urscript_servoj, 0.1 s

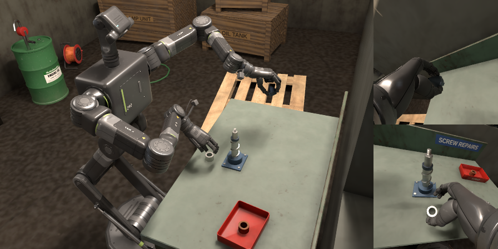R joints 73 6 -103 115 26 -96 141, 367 98 81, 15 38 -91, 93 -37 0, 65, tips 15 7 125, 24 86 125, 6 86 126, -10 40 66, -21 39 59. L joints 116 64 -122 111 33 -62 93, 567 366 253, 39 10 -91, -83 -38 -40, 28, tips 15 -25 124, 23 -68 125, 6 -68 126, -10 -43 56, -22 -42 51. Torso joints 316. Base. Camera 870 -956 1072, -40 70 -59, 89 44 -8
servoj([1.2808, 0.1091, -1.7966, 2.0005, 0.4469, -1.6703, 2.4636]) # right
rq_move(83) # right
set_thumb([0.015, 0.007, 0.125]) # right
set_index([0.024, 0.086, 0.125]) # right
set_middle([0.006, 0.086, 0.126]) # right
set_ring([-0.010, 0.040, 0.066]) # right
set_little([-0.021, 0.039, 0.059]) # right
servoj([2.0203, 1.1085, -2.1211, 1.9358, 0.5802, -1.0768, 1.6251]) # left
rq_move(180) # left
set_thumb([0.015, -0.025, 0.124]) # left
set_index([0.023, -0.068, 0.125]) # left
set_middle([0.006, -0.068, 0.126]) # left
set_ring([-0.010, -0.043, 0.056]) # left
set_little([-0.022, -0.042, 0.051]) # left
set_torso([0.316])
set_base([0.000, 0.000, 0.0000])

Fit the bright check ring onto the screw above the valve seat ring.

servoj([1.2380, 0.1094, -1.8329, 1.9657, 0.3945, -1.6393, 2.4725]) # right
rq_move(110) # right
set_thumb([0.015, 0.012, 0.125]) # right
set_index([0.024, 0.081, 0.125]) # right
set_middle([0.007, 0.081, 0.126]) # right
set_ring([-0.010, 0.040, 0.065]) # right
set_little([-0.021, 0.039, 0.060]) # right
servoj([2.0216, 1.1087, -2.1206, 1.9365, 0.5816, -1.0778, 1.6239]) # left
rq_move(219) # left
set_thumb([0.017, -0.046, 0.118]) # left
set_index([0.022, -0.057, 0.122]) # left
set_middle([0.006, -0.058, 0.122]) # left
set_little([-0.021, -0.041, 0.051]) # left
